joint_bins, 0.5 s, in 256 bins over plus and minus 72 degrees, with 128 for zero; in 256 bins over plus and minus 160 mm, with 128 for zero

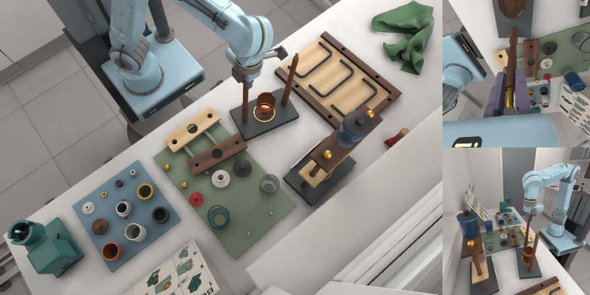R joints -35 16 -17 89 -22 91 83, 492 174 278, 0 0 -100, 100 -4 0, 15. Torso joints 460. Base. Camera 852 -145 1055, -31 18 -93, 61 79 -5

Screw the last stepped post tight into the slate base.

116 128 112 130 132 128 224 0 128 128 128 128
